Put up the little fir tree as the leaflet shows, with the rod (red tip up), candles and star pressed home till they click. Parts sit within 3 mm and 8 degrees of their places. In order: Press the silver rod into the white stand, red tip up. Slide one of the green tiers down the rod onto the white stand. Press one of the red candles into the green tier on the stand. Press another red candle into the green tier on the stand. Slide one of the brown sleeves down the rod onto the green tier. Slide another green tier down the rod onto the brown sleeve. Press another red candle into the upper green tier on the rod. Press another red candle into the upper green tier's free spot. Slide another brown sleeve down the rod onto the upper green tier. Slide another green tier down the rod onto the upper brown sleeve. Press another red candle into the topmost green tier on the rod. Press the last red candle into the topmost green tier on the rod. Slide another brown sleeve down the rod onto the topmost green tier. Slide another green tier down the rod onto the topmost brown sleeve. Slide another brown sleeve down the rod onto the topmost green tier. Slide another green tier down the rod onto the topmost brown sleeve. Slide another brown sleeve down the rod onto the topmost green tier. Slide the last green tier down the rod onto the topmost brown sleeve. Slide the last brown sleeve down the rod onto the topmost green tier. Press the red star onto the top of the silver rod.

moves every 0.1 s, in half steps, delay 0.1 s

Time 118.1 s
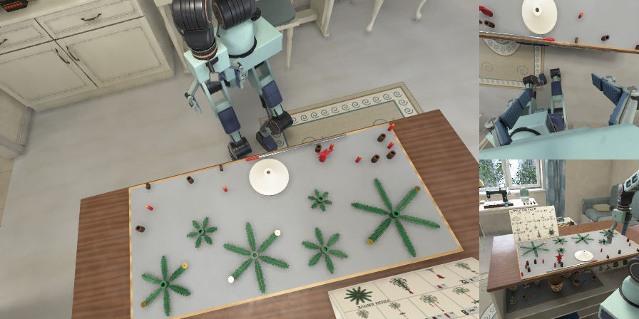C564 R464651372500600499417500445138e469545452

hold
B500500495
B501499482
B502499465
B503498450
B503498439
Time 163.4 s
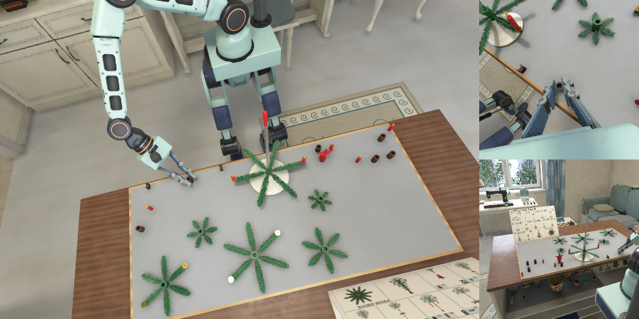C564 R426701328550582472451500413017e409584409

R524422501
R538410499
R547408500
R554404499
R555406501
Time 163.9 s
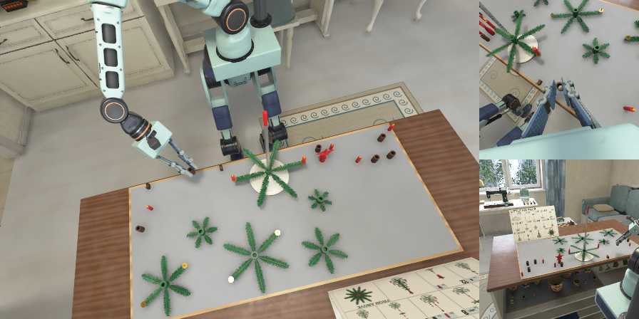C564 R435678328549582471450499413017e419570415

R557408500
R558410498500498497500
R558410498
R560412500
R560410500
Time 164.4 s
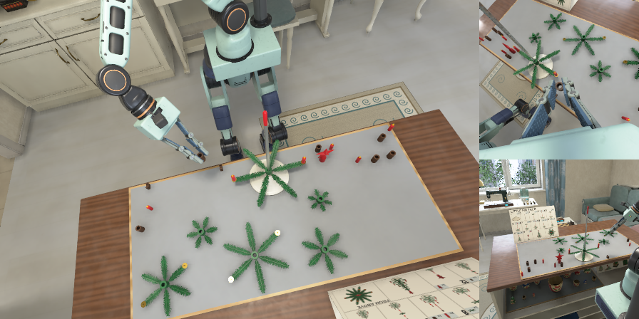C564 R451654328550582472451500413017e435557422

R560410500
R558410501
R560412500
R561412501
R561412501
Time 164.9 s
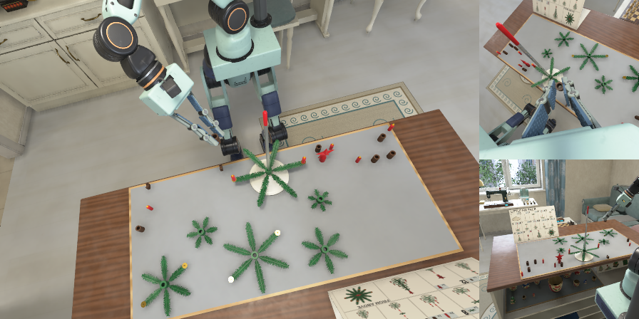C564 R467630329550582472451500413017e451550430

R564412502
R567414502
R567418502
R571422504
R573434504
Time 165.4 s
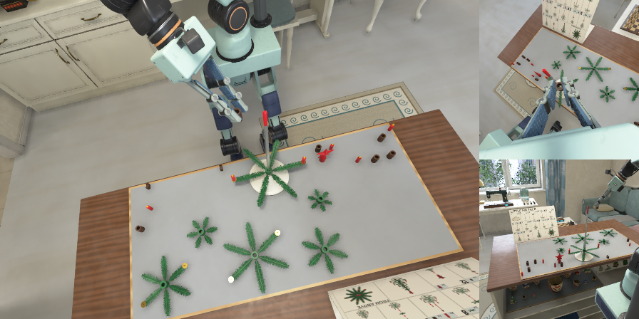C564 R485606330550582472451500413017e462547435

R562464503
R545490501
R524502501499500498500
hold
hold
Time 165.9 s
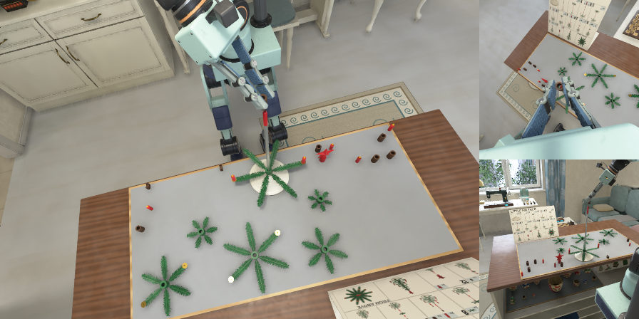C564 R498600331550582472452500413017e466546437

hold
hold
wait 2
R503512497
R505524496
R505528496
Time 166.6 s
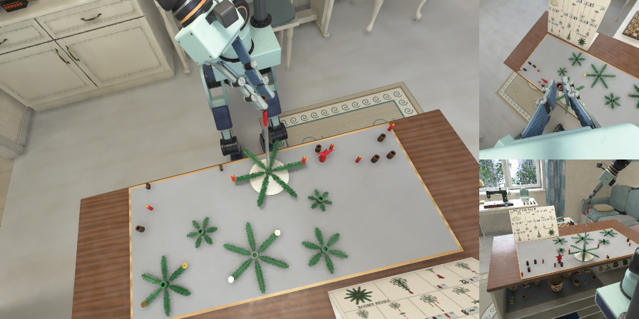C564 R498601331550582472451500413017e466546437

R502530499
R500544500
R500564500
R500588500
R500604500
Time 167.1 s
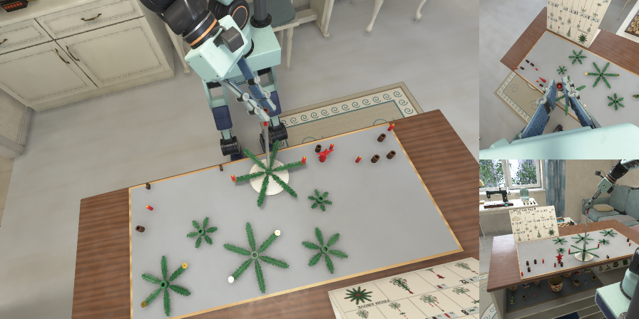C564 R498612330550582472452500413017e465546437

R500610500
R500608500e466508471
R501610502
R501610502
R501610502
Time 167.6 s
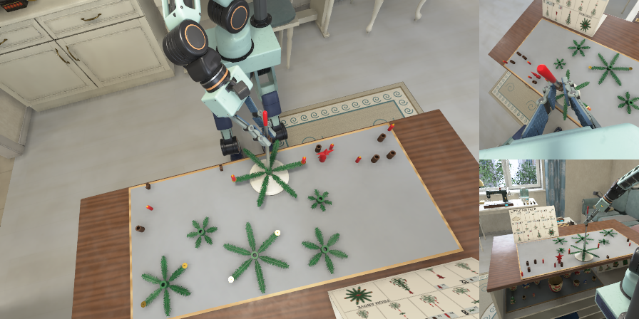C564 R498641330551582472452500412017e458548429

R501612502
R501612502
R501610502
R501598504501500502500
R501582504
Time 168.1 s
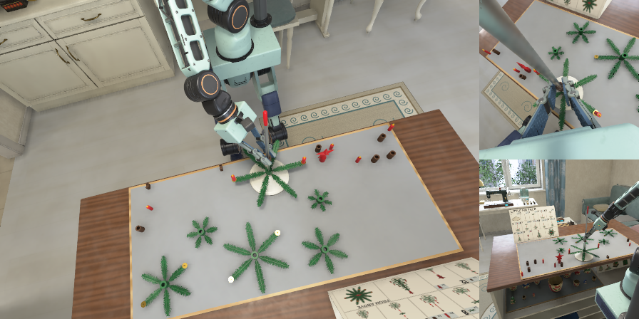C564 R498671330551581472452501412017e445557413

R501560504
R501538504
R503516503
hold
hold
